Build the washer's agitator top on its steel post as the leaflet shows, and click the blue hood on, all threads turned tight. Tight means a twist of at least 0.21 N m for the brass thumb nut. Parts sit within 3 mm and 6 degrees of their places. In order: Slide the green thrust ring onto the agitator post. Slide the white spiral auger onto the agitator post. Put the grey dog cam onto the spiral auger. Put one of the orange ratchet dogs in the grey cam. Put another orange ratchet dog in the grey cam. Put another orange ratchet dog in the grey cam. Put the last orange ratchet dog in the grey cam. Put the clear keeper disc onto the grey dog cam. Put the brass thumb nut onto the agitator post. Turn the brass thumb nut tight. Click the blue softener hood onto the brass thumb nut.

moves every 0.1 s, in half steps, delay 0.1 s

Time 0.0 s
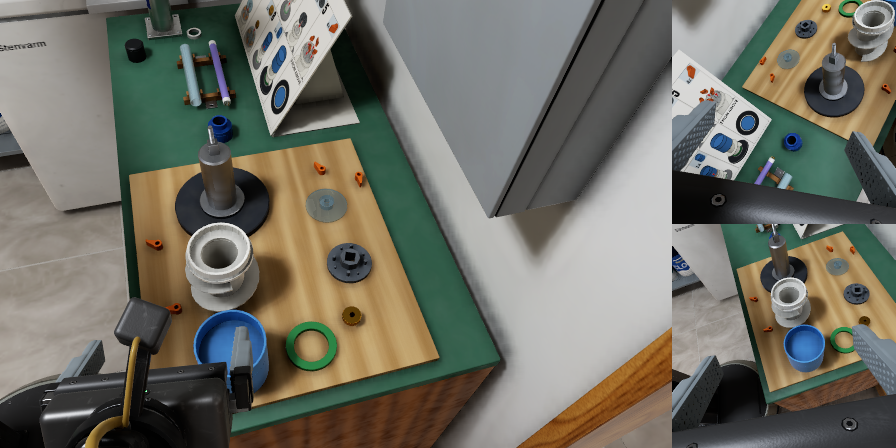C554 R471612298492565576599498512110e453591193 L432613453564568464427538444110e324570466

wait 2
L505502498498500499500
L516508493496502500500
L526514489494504500500
L537518485489506500500
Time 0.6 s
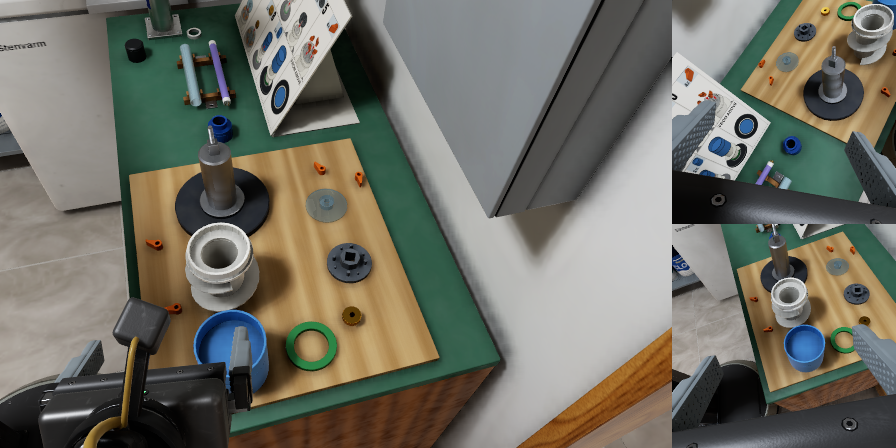C554 R471612298492564576599498512110e453591193 L434614452563567461426537444110e325570467

L547522480487506501500e550532525
L556528475485508500500
L564532466485510500500
L569538457484510502500
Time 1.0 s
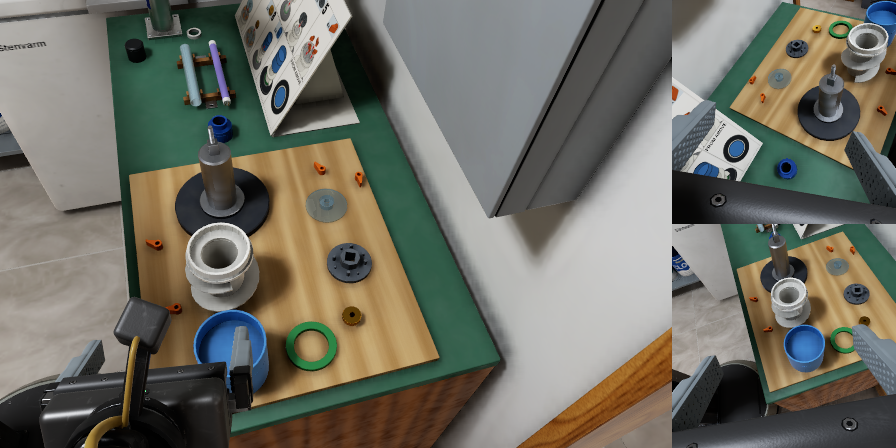C554 R471612299492565576599498512110e453591193 L444620448561563451423531444110e336576472

L575542449481512503500
L582546438481514503500
L584548428482514506500
L584550418482514506500e614548501
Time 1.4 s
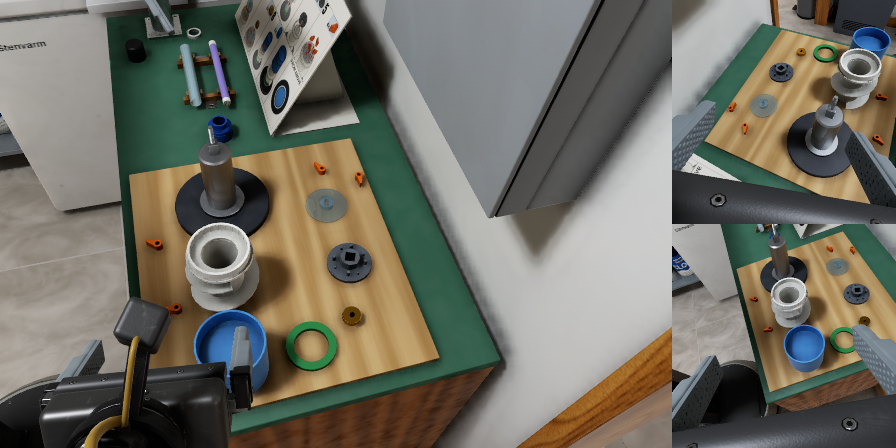C554 R471612299492565576599498512110e453591193 L461629436554557438417522449110e356584477

L584552407484516507500e619540490
L581552397486516507500e624536482
L576552389488518508500e626532472
L570552382492518510500e623530460
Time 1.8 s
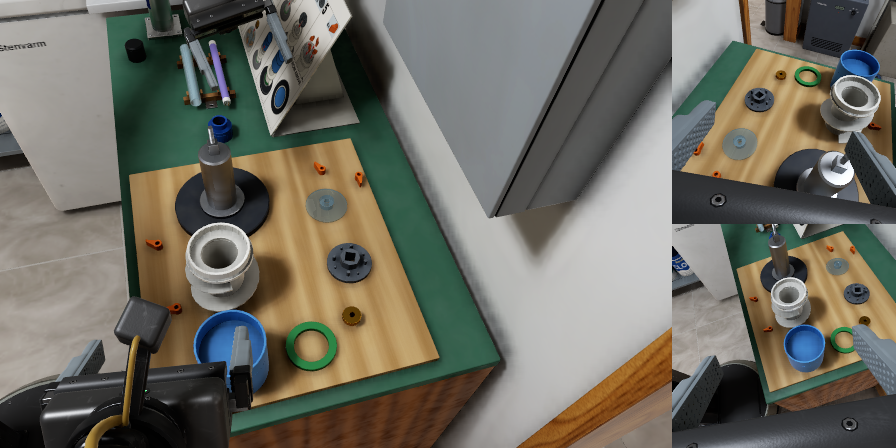C554 R471612299492565576599498512110e454591193 L481642412540551424409510459110e389596473

L564550375494518508500e625530450
L554548373497518507500e615528441
L546548372498518506500e611518435
L537546373500518506500e605516429
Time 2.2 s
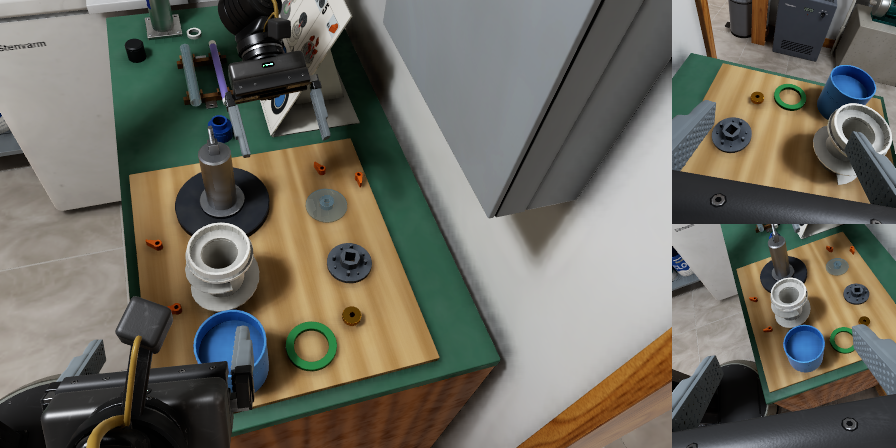C554 R471613299492565576599498512110e453591193 L494653385525550417404503473110e415601461

L530540378502518505500e591514425
L524536384503518503500e581510423
L516532392504516502500e573500426
L511528401506514502500
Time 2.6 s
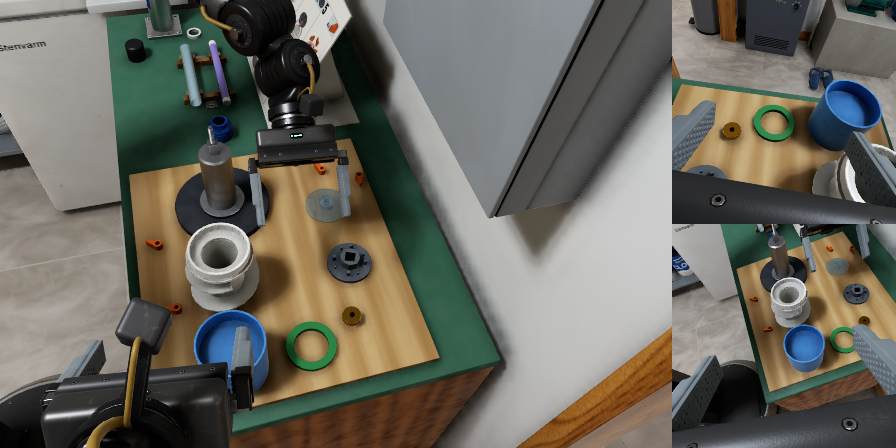C554 R471613298492565576599498512110e453591193 L499660362513552415401500485110e430603449

L505524414506512500500
L504520422504512500500
L501518435504510500500e535494447
L500514448504508500500
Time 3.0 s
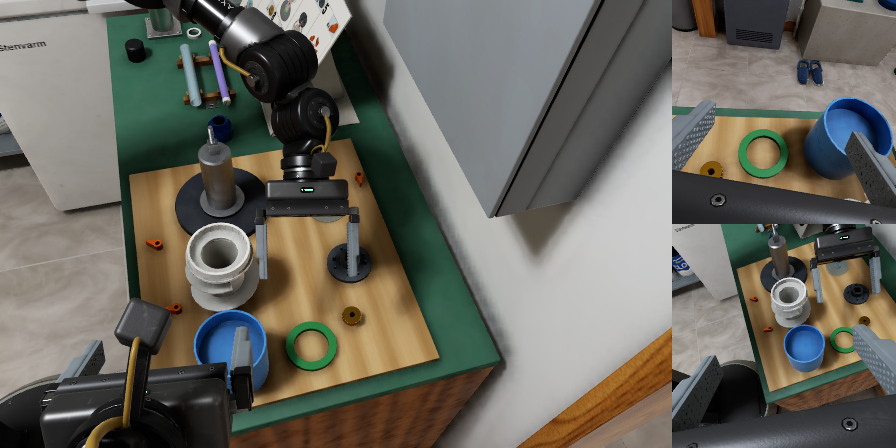C554 R471612298492565576599498512110e454591193 L500665344505555416400499494110e442604434

L501510461503506499500
L499506476503504499500
L498504488
hold
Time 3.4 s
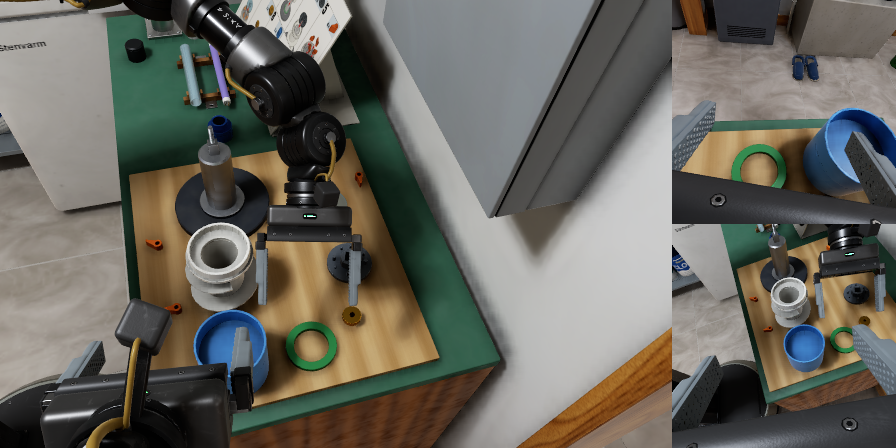C554 R471613298492564576599498512110e454591193 L501667336501557418400500498110e447603426

hold
hold
hold
L500520500
L500544500500500500494
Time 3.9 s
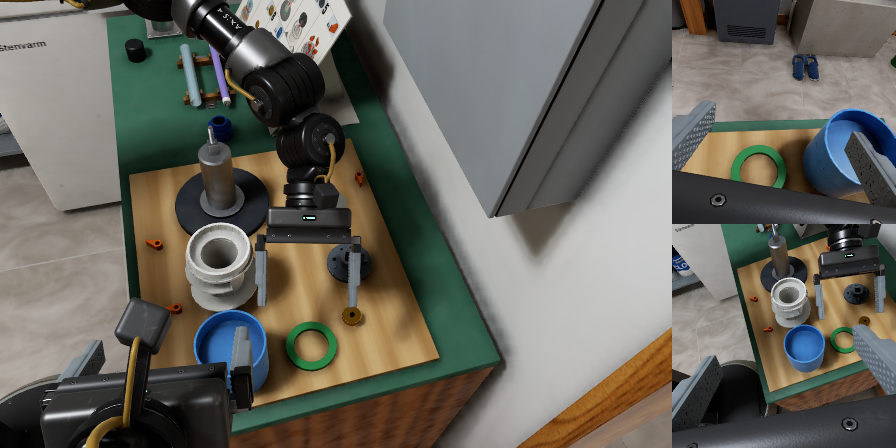C554 R471612298492564576599498512110e454591193 L501668336502557418400500498110e447603426

L500570500
L500582500500500500492
L498588499
L500582500
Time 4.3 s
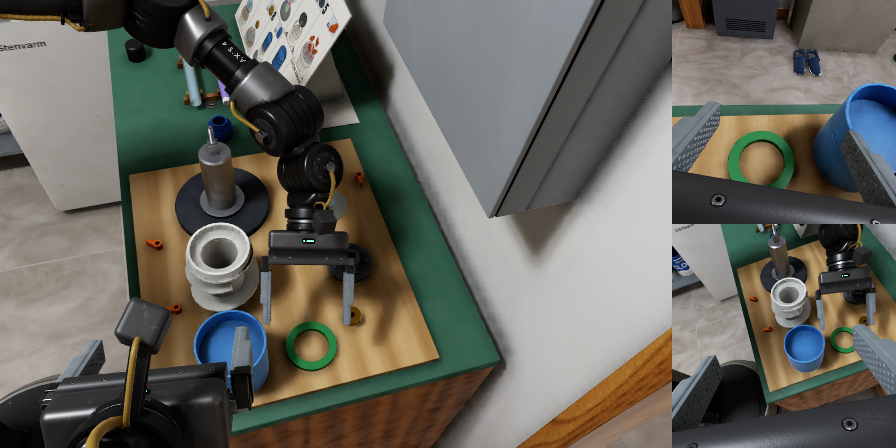C554 R471612298492565576599498512110e453591193 L500683336501557418400500499102e447611422

L500566500
L499546502
L499522502
hold
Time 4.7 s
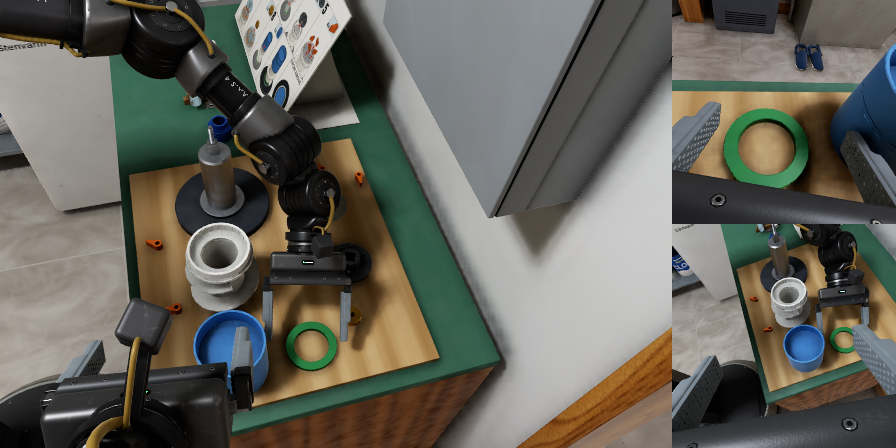C554 R471612298492565576599498512110e454591193 L500696336501557418400500499102e447620416

hold
hold
L510510496
L516522492
L512530492
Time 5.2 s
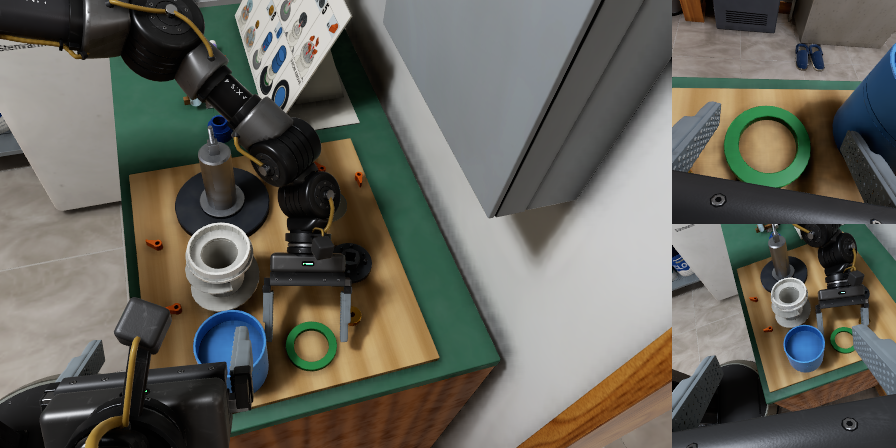C554 R471612299492565576599498512110e454591193 L501697336501557418400500498102e447621414

L505528498
L499520502
hold
L500500500
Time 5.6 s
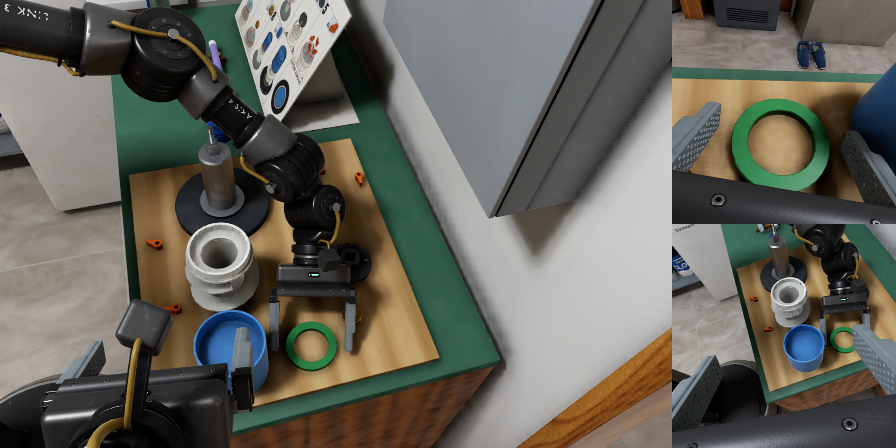C554 R471613298492564576599498512110e454591193 L503703335501557418400500499102e448625408

L500498500500500500460
L501498498500500500460
L500500500500500500460
L500500500500500500460
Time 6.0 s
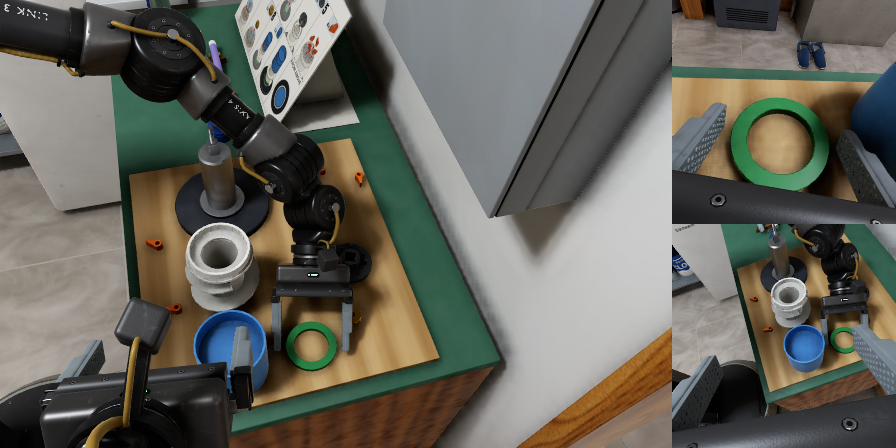C554 R471612298492564576599498512110e454591193 L503703335501557418400500498087e448625408

L499500502500500500490
L500500500500500500490
L500500500500500500490
hold
hold
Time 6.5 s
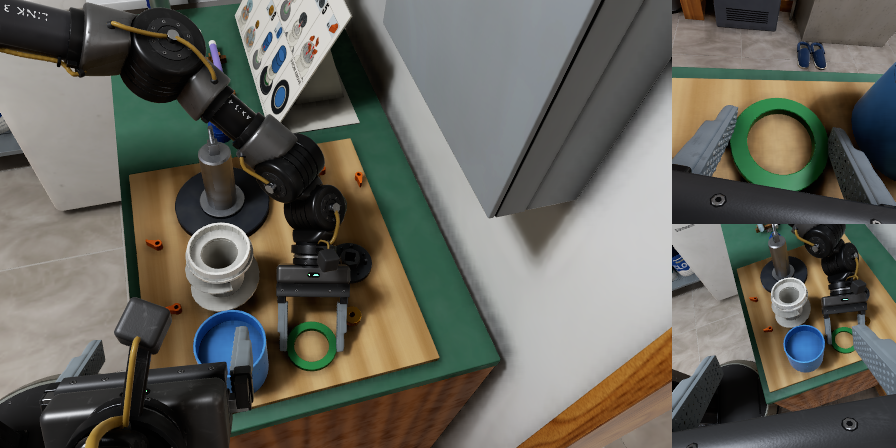C554 R471612298492564576599498512110e454591193 L503703335501557418400500499076e448625408

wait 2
L500474500
L499446502500496500500
L500418506500488500500
L495402511500482500500
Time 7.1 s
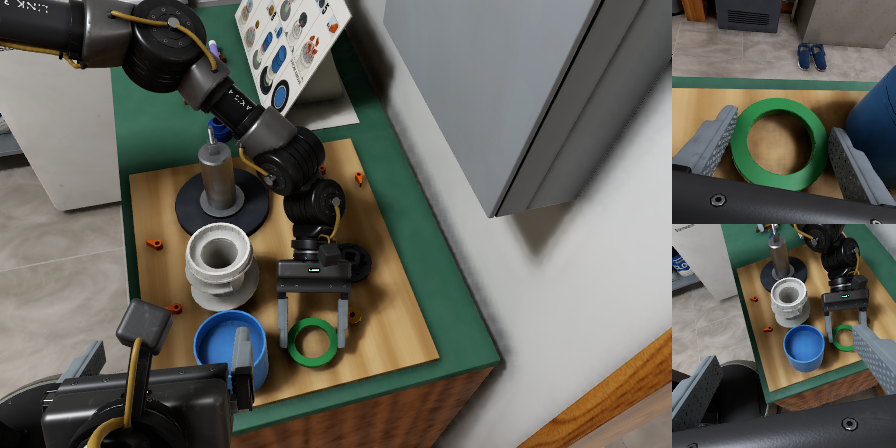C554 R471613298492564576599498512110e453591193 L503697335502557418400500497076e448621412

L492392520500480500500
L485394531500478500500
L476402542498476499500
L467410554497478501500
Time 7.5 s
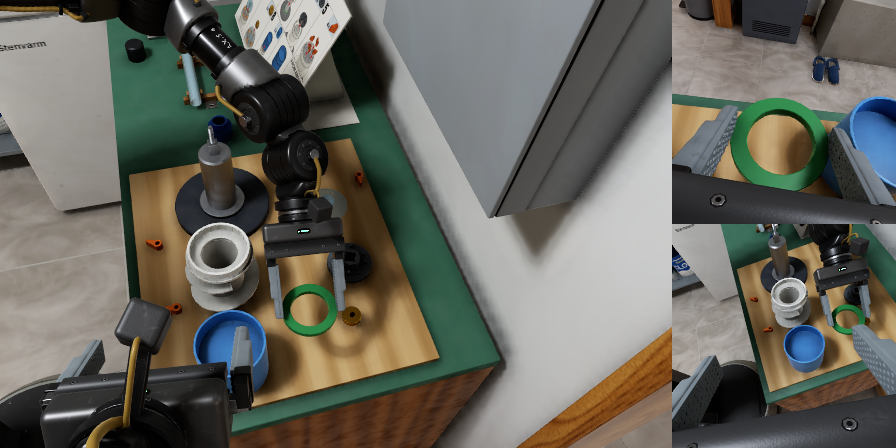C554 R471612298492564576599498512110e453591193 L501675339515557420402500482076e443610431

L459424568497478501500
L455436577500478500500
L448452585500478500500
L446460590500476500500
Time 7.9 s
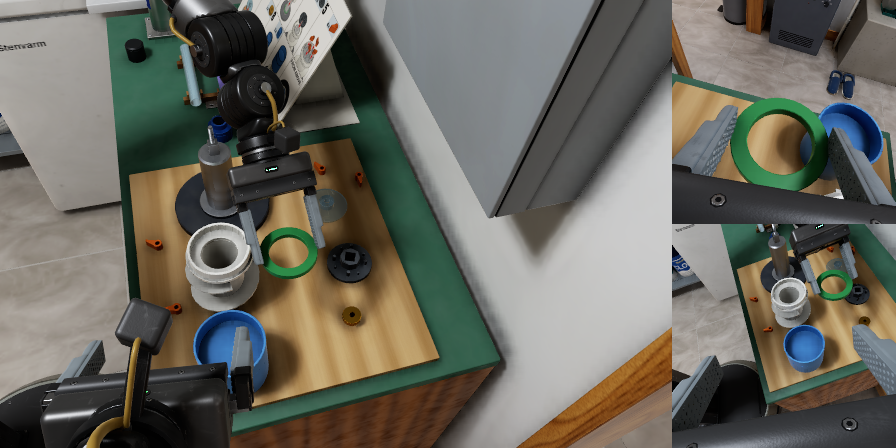C554 R471612298492564576599498512110e453591193 L493658353529557423407500464076e429602450

L445472592499476502500
L444476594499478502500e400474565
L442480595500478500500
L442482595500476500500
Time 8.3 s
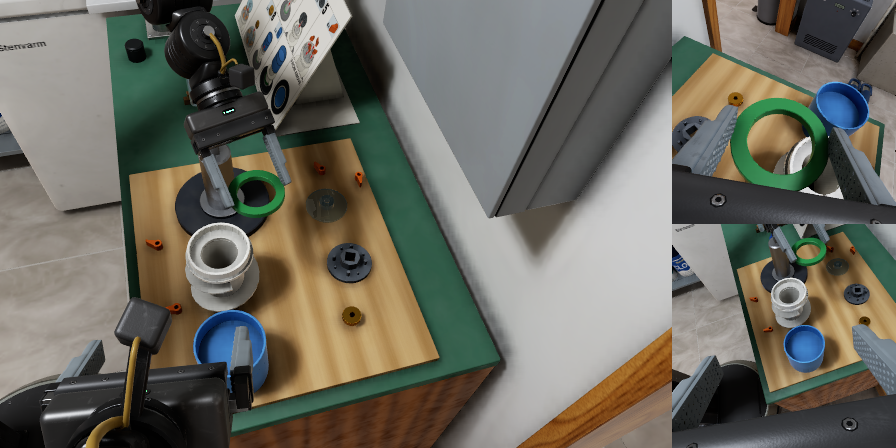C554 R471612299492564576599498512110e453591193 L481651373542557430414500448076e408597466

L442486595500476500500
L444490594500478500500
L448504585500480500500
L459522568500484500500
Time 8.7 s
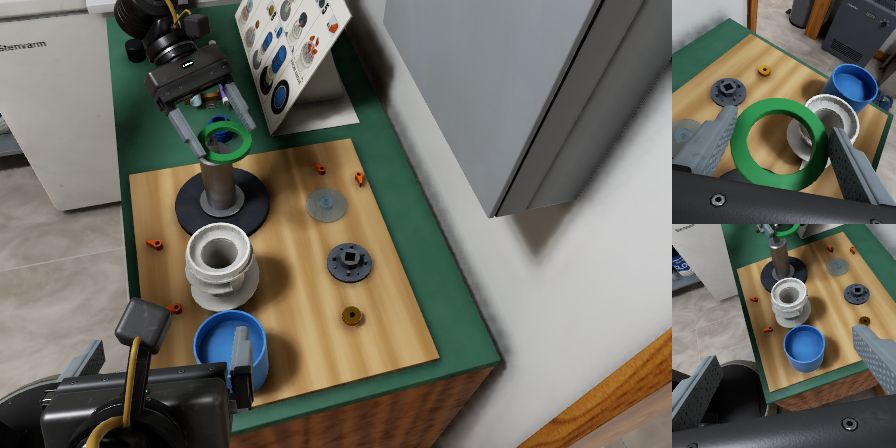C554 R471612299492564576599498512110e453591193 L467648396556557439426500433076e377593476

L478548538500490500500
L495566513
L502566501
L501552498
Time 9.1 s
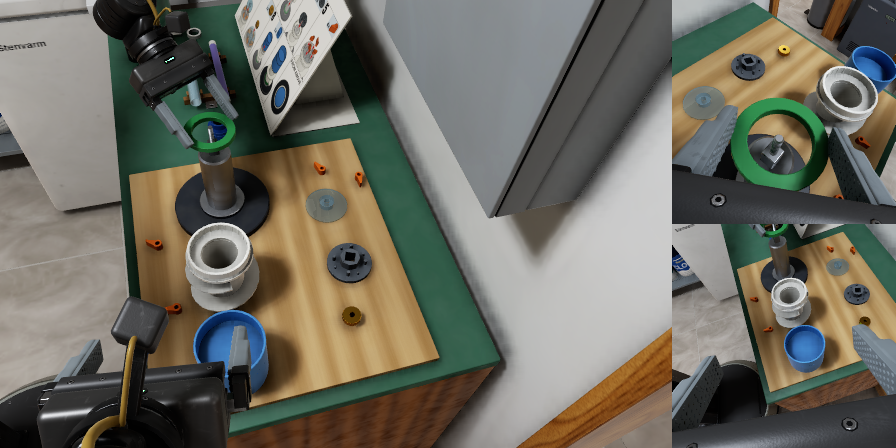C554 R471612298492564576599498512110e453591193 L462657403559557443430500428076e373595476

L498528499
hold
hold
hold
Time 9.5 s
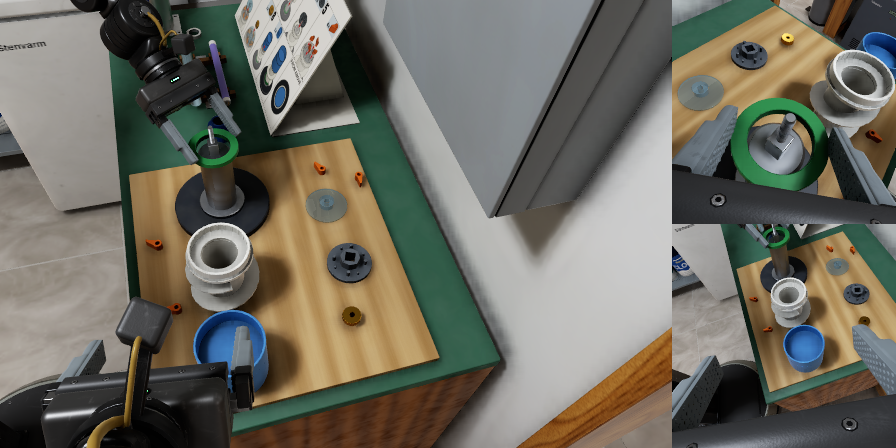C554 R471612299492565576599498512110e454591193 L463664403559557443430500428076e375597476

L501504503
L502506505
L501506503
L498508499
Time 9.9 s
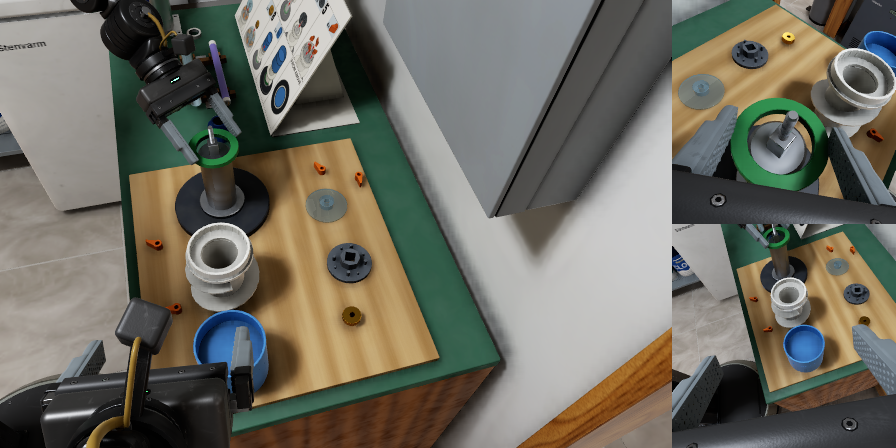C554 R471613298492565576599498512110e454591193 L463665404559557443431500428076e375598476

L498512499
L500516500
L500528500
L500542500e517512496
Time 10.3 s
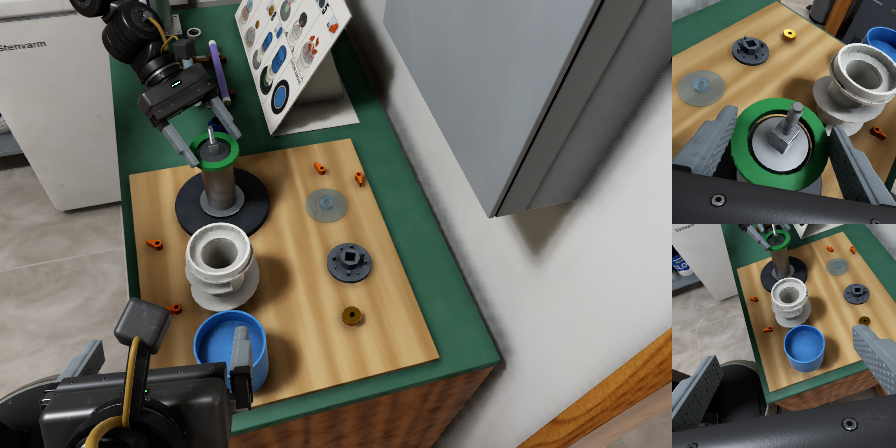C554 R471612298492564576599498512110e454591193 L463667404559557443430500428076e376598476

L500560500e525520493
L500572500
L500578500
L498574499
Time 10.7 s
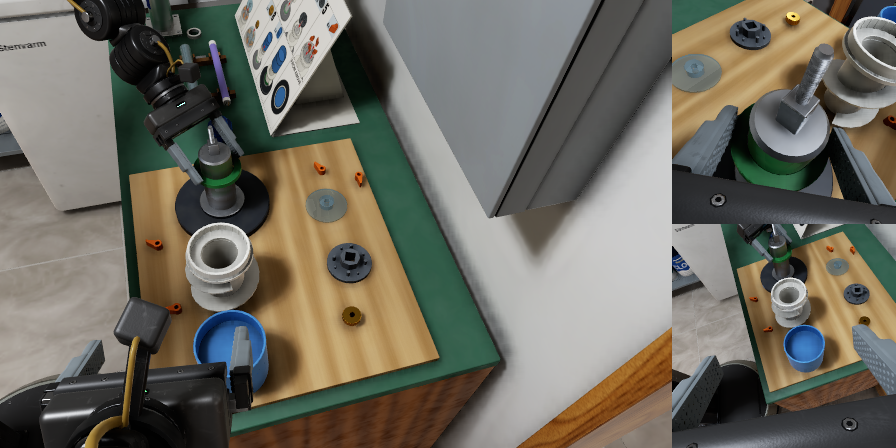C554 R471612298492565576599498512110e453591193 L463680404559557443430500428076e380603474

L498566499
L499552502
L499538502
L500524500
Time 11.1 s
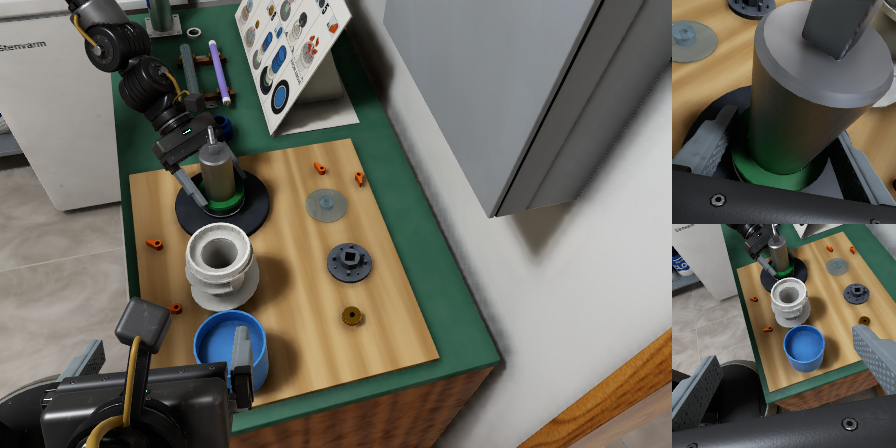C554 R471612299492565576599498512110e453591193 L463694404559557443430500428076e385611472

L500512500
hold
hold
L498502499500500500518
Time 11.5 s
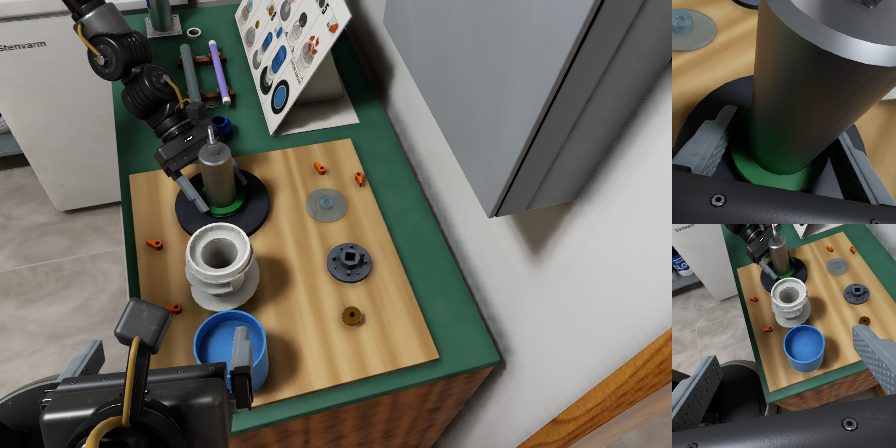C554 R471612298492564576599498512110e453591193 L463697404559557443430500428076e386613471

hold
hold
hold
hold
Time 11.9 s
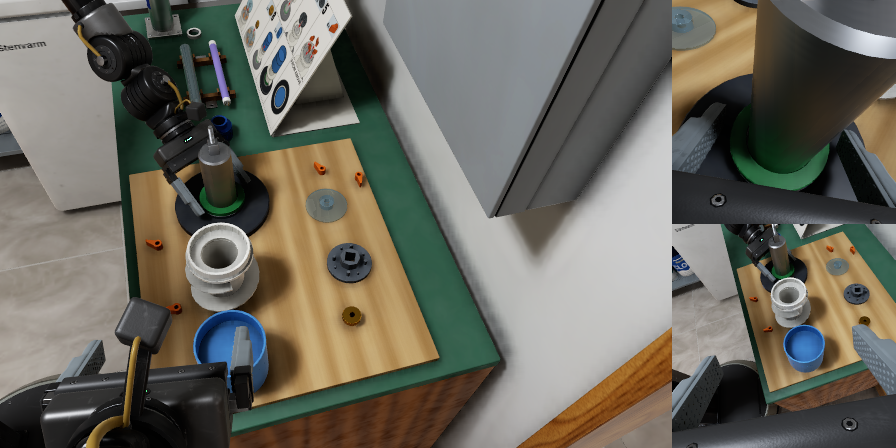C554 R471613299492565576599498512110e453591193 L463697404559557443430500428094e386613471

hold
L489482511
L477462523
L466444536
L460430540
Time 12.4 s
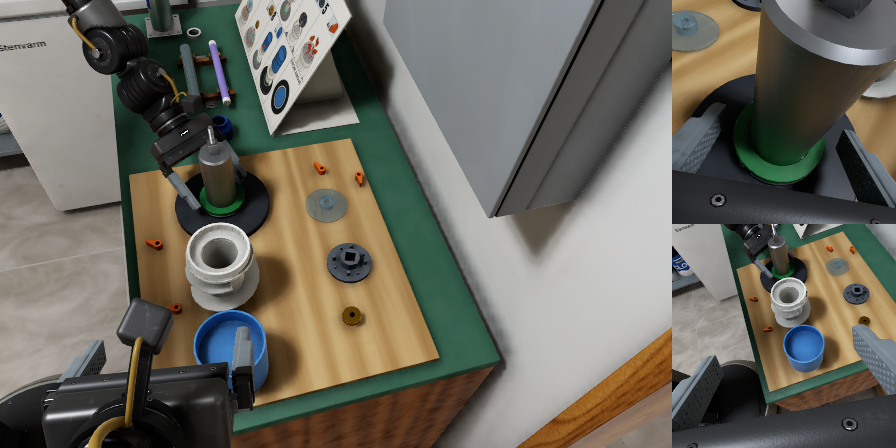C554 R471613298492564576599498512110e453591193 L460694406559557443431500428094e382610472

L461420538
L470414526500500500504
L485408509
L499402491499502502507
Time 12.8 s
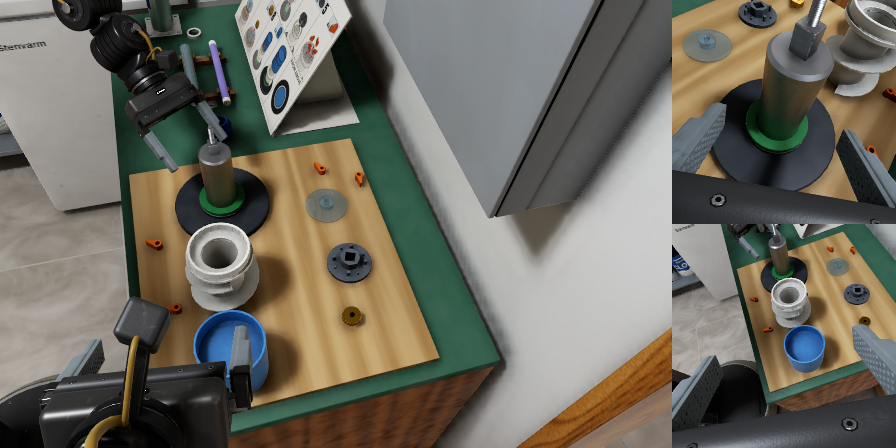C554 R471612299492564576599498512110e453591193 L452677414560557443431500428094e367597476

L508402475
L512410460502500501503
L519424439
L526446422500500500503
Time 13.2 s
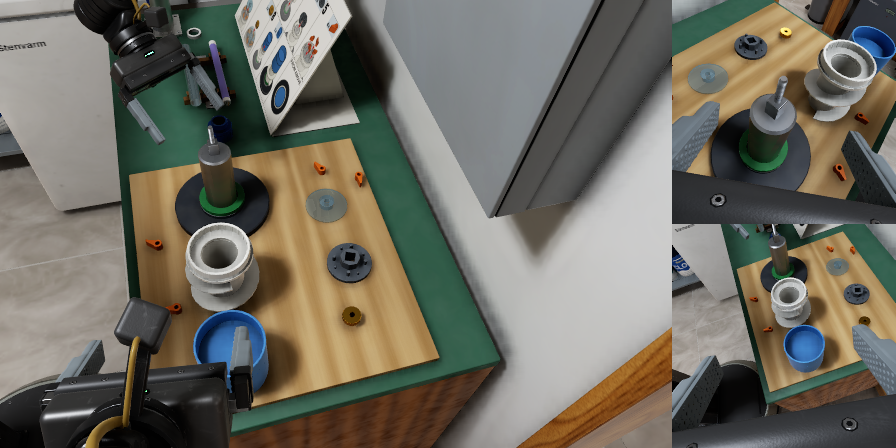C554 R471612298492564576599498512110e453591193 L453656409559557443431500428104e362591477

L530474411499502502500
L533496403499502502503e605522487
L533514403500500500500e612526479
L531524404
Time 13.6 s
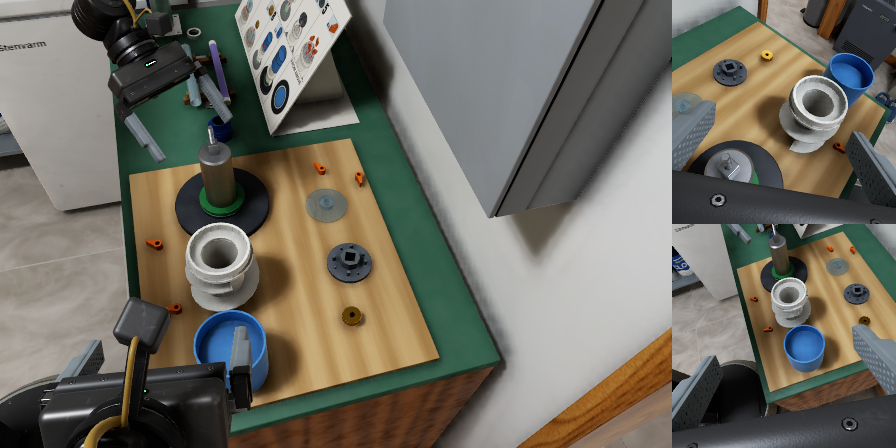C554 R471612299492565576599498512110e453591193 L459650391558558443430500428110e378595476

L526534405502500501500
L526538411
L524546421
L520552435
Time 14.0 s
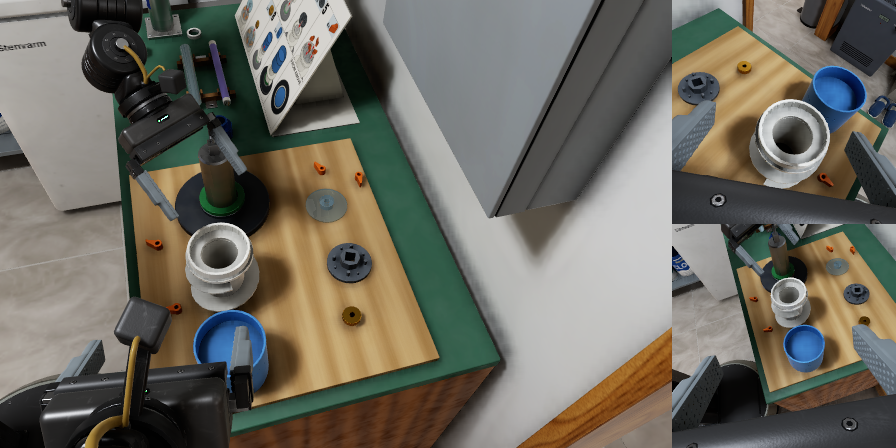C554 R471612298492565576599498512110e454591193 L467658368558559444430500428110e406606465

L513550458
L503540482e513528484
L499522497500500500500e506508492
Le501502498
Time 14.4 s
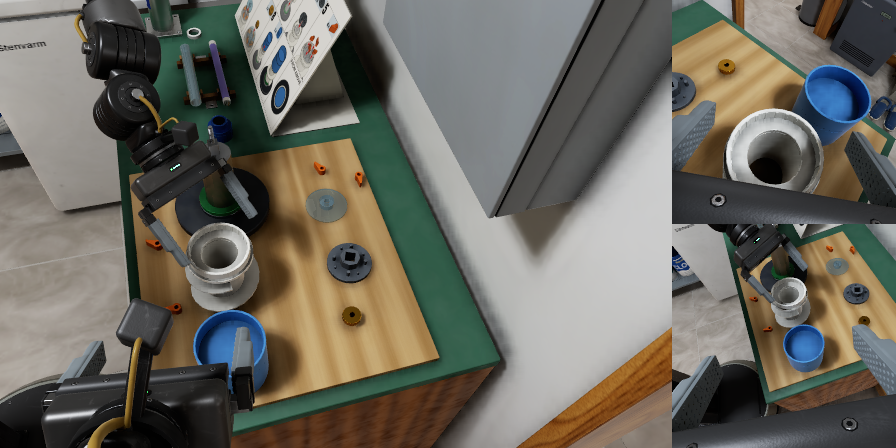C554 R471613298492565576599498512110e454591193 L469667360558559444430500428110e411613461

L500500500
hold
L500502500
L498514499
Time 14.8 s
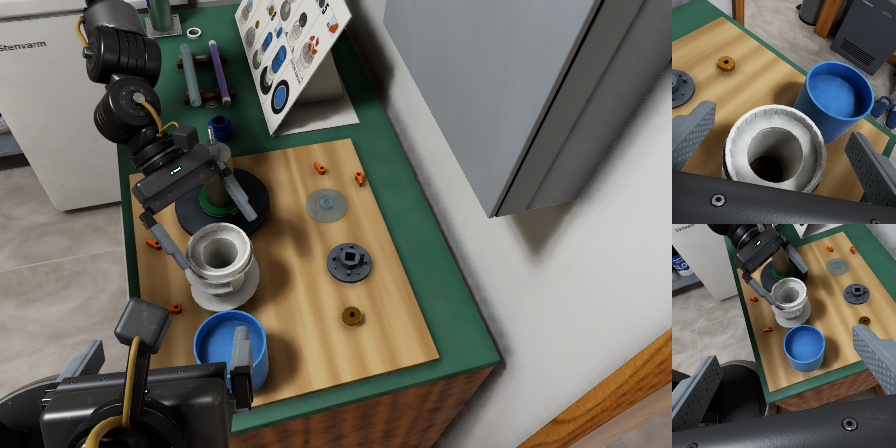C554 R471612298492565576599498512110e454591193 L469667361558559444430500428110e411613461

L498528499
L500532500
L499528502
L499516502
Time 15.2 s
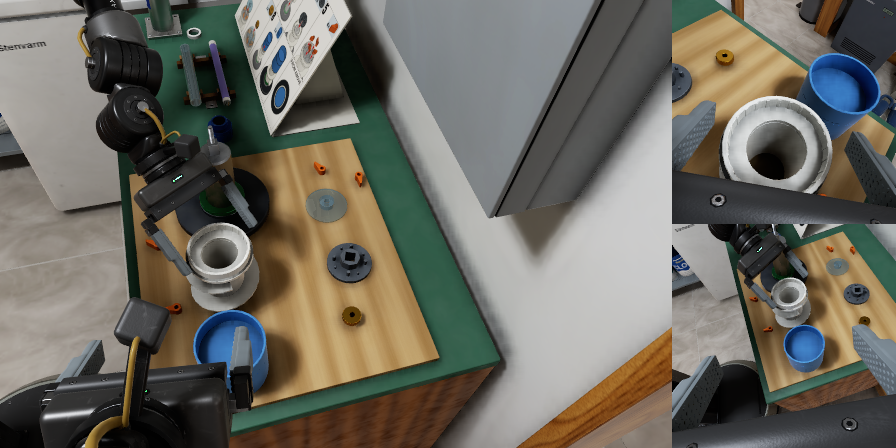C554 R471612298492565576599498512110e453591193 L469672360558559444430500428110e410617460

hold
hold
L500498500500500500460
L500500500500500500460
L500500500500500500460
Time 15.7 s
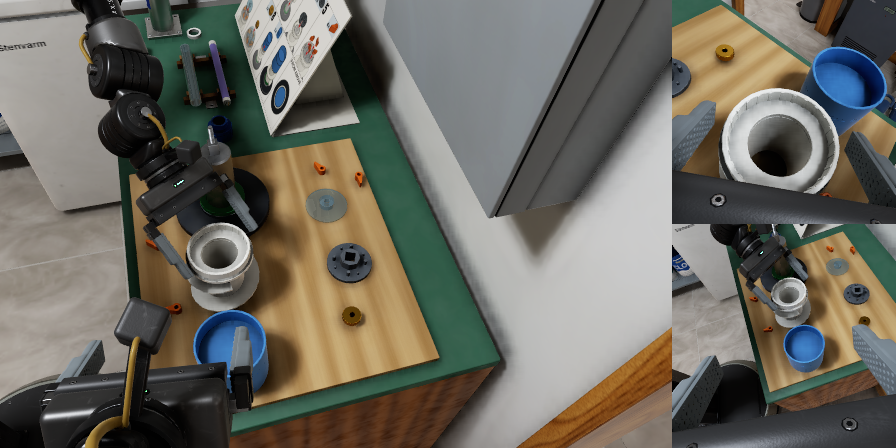C554 R471612298492564576599498512110e454591193 L469674361558559444430500428110e409618460

L500500500500500500460
L500498500500500500460
L500498500500500500490
L500498500500500500490
L498498499500500500490
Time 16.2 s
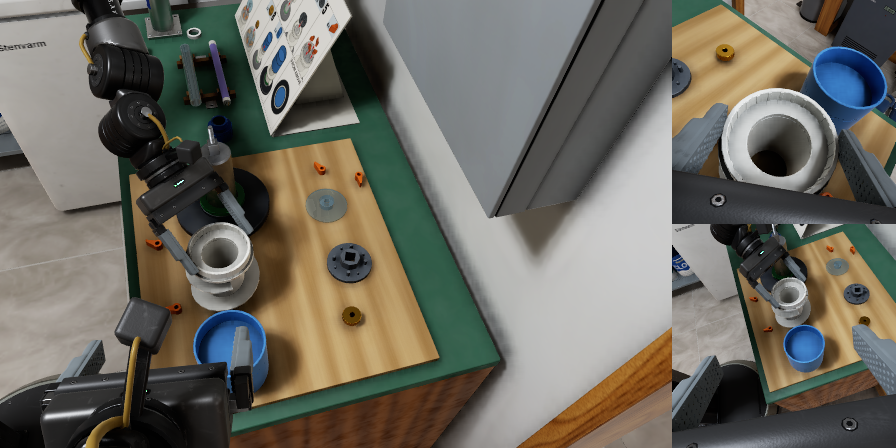C554 R471613298492565576599498512110e454591193 L469674361558559444430500428091e409618460

hold
hold
L500500500
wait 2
L500476500
L500450500
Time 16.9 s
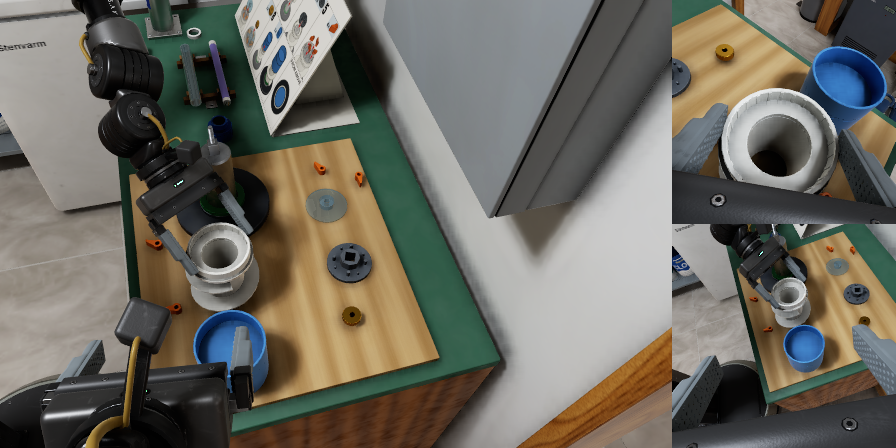C554 R471612298492565576599498512110e454591193 L469674361558559444430500428091e409618460

L504426502
L508408508
L515400517e513416512
L521402524e505414513
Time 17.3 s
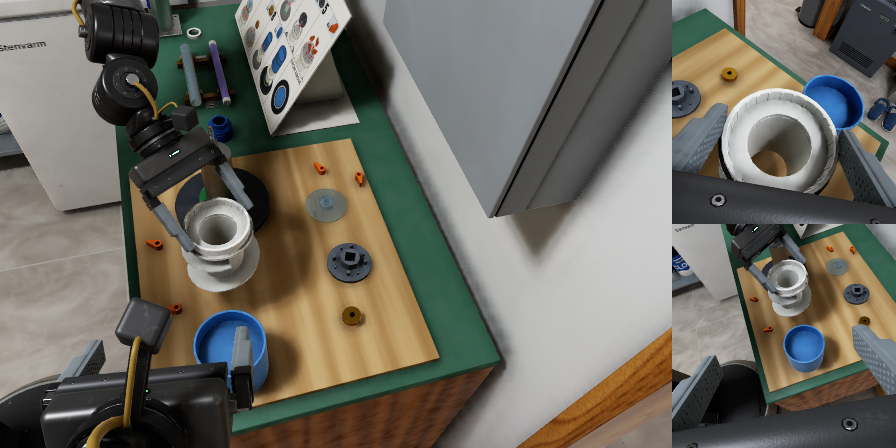C554 R471612298492564576599498512110e454591193 L470657362558559444430500428091e411608462

L529404534e494418515
L534410544
L536418554
L532424563
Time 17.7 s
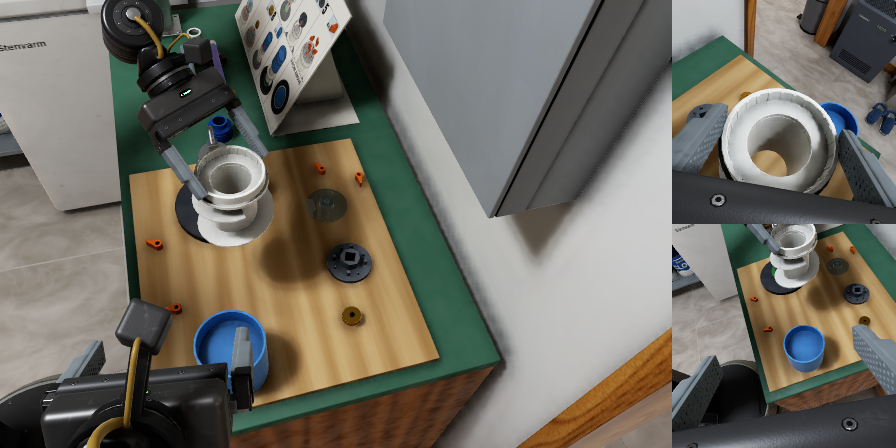C554 R471613298492564576599498512110e453591193 L476638370558559444430500428091e410591465

L522432574
L504438580
L480446580
L457454579
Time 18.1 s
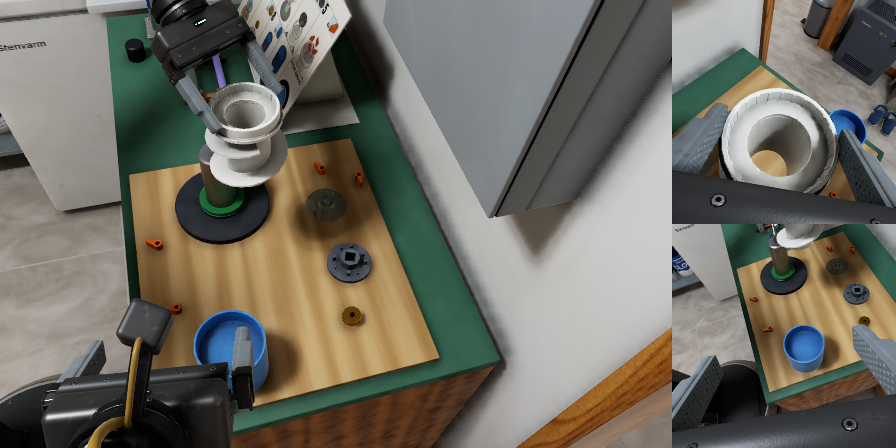C554 R471613298492564576599498512110e453591193 L479624386558559444430500428091e399584470

L438468572
L431482567
L443512550500500500500
L462544530
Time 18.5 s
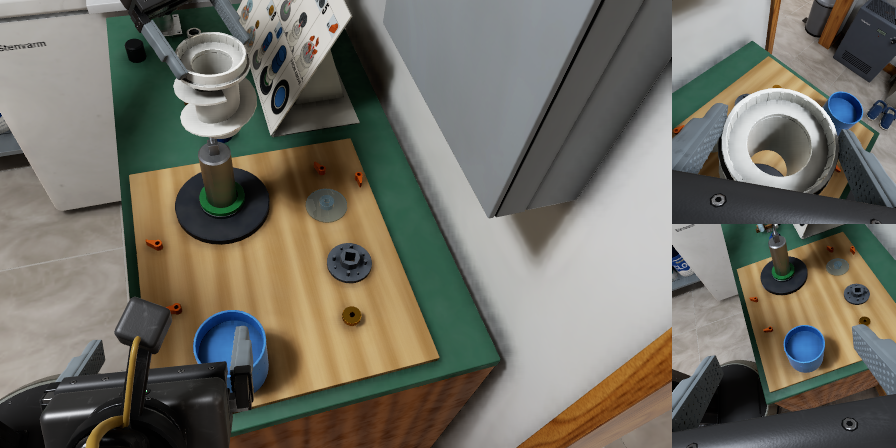C554 R471612299492564576599498512110e453591193 L466618401558559444431500428091e378583476

L482566512
L494570504
L500558500
L498544499
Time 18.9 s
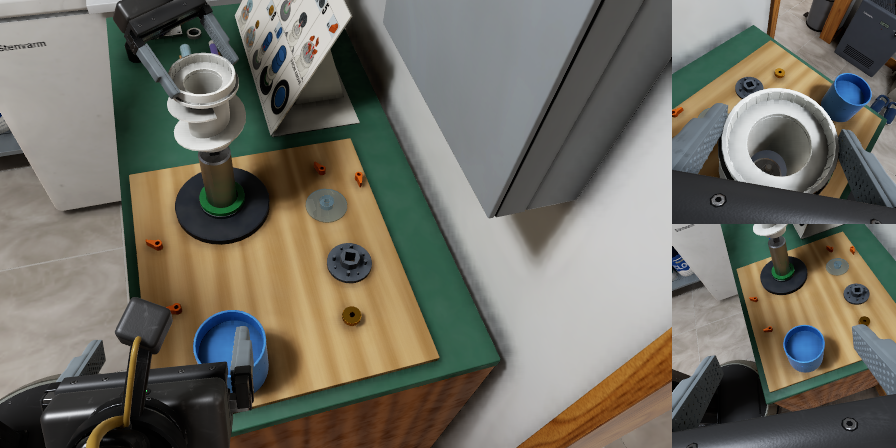C554 R471613298492565576599498512110e453591193 L463632404558559444430500428091e370587477

L498524499
L498506499
hold
hold
L500504500
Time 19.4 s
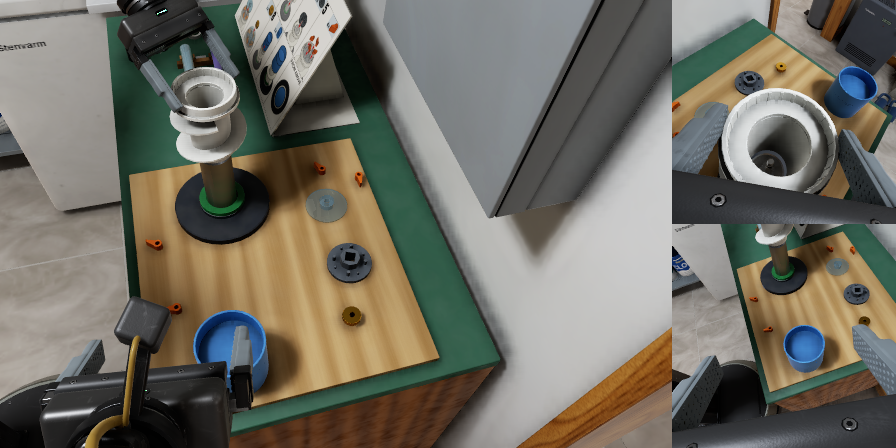C554 R471612299492565576599498512110e453591193 L463636404558559444430500428091e370588477

L499510502
L497514501
L498516499
L500528500
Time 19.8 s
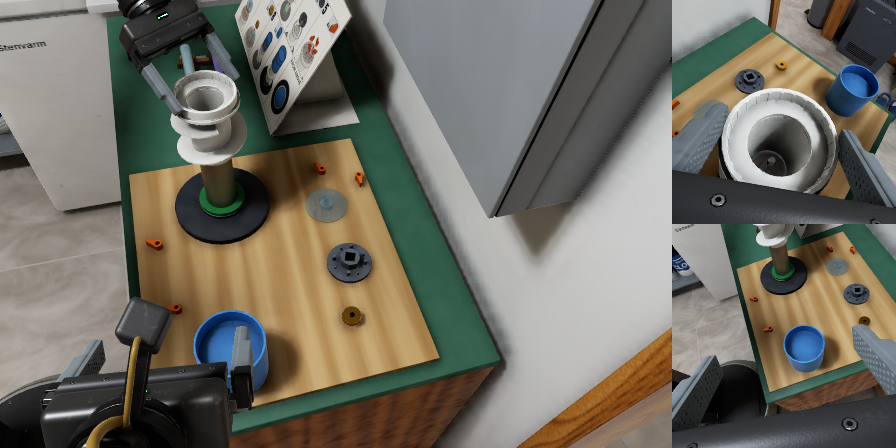C554 R471612299492565576599498512110e453591193 L462639404558559444430500428091e370589477

L500540500
L500554500
L498568499
L497570501e516514498
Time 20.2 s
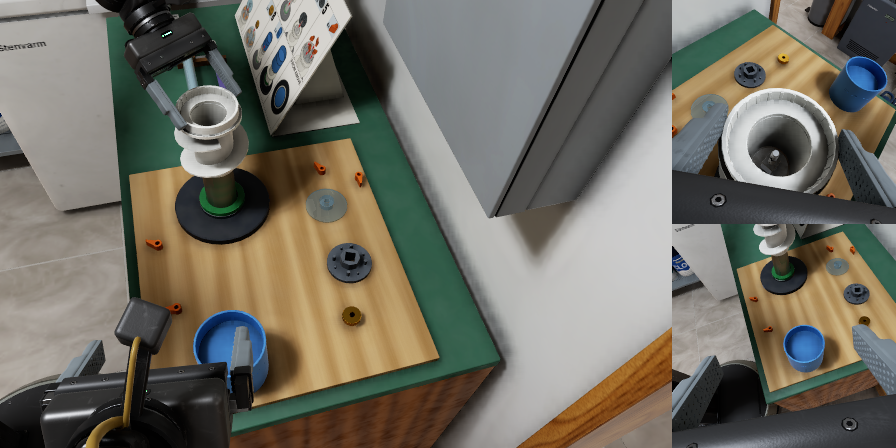C554 R471612298492565576599498512110e453591193 L463647404558559444430500428091e372591477

L497568501
L500556500
L498548499
L498534499
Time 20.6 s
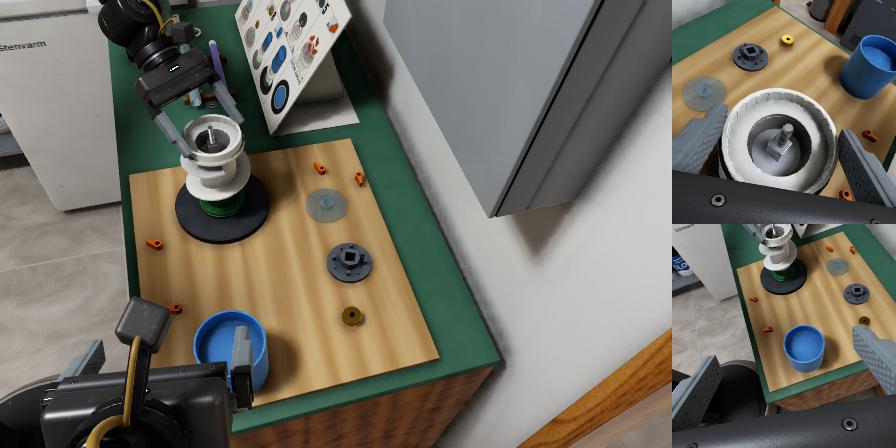C554 R471613299492565576599498512110e453591193 L463663404558559444430500428091e376595476

L500520500
L500508500
L498502499
hold
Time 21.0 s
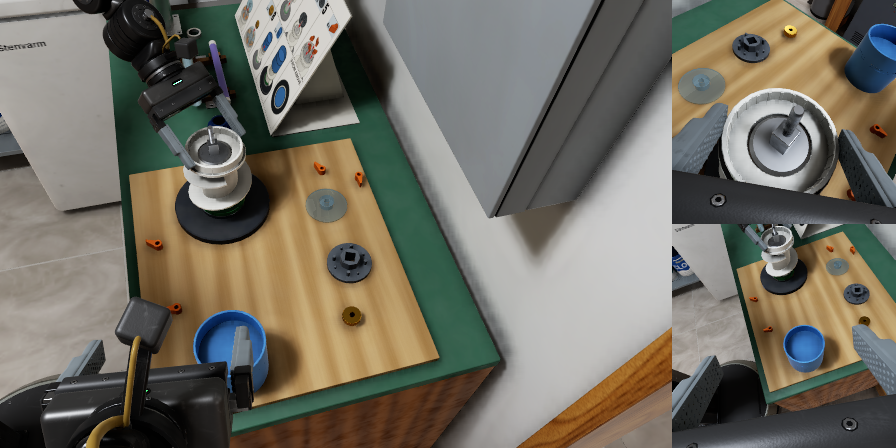C554 R471612299492565576599498512110e453591193 L463667404558559444430500428091e377596476

hold
L500500500499500502517
hold
L498500499500500500500
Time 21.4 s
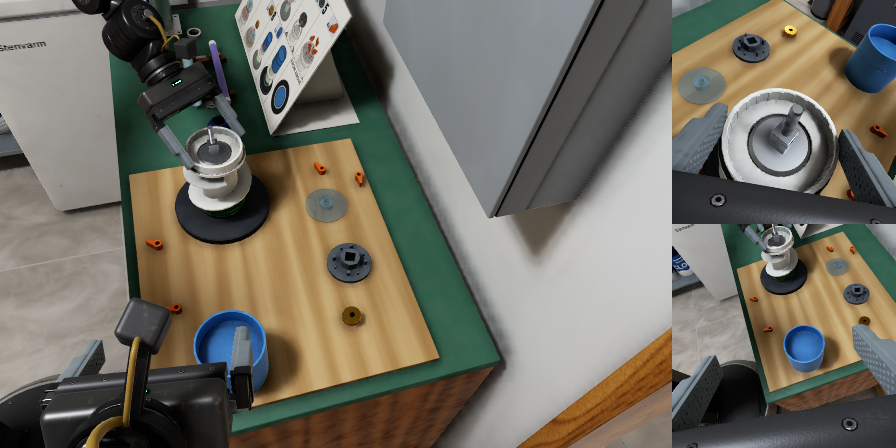C554 R471612298492565576599498512110e453591193 L463667404558559444431500428092e377596476

hold
hold
L500500500
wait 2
L496476505
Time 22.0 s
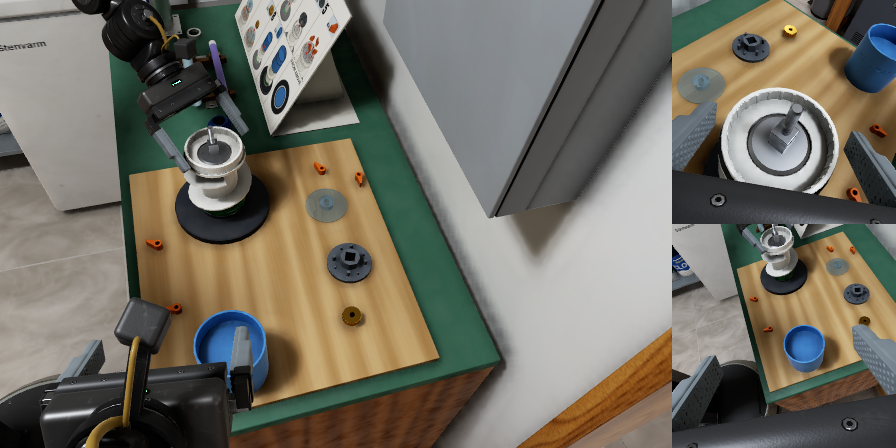C554 R471612298492565576599498512110e453591193 L462667404558559444431500428108e377596476

L495454507500498500491
L519446495500488500500
L549454475500478500479
L578470458498470499500
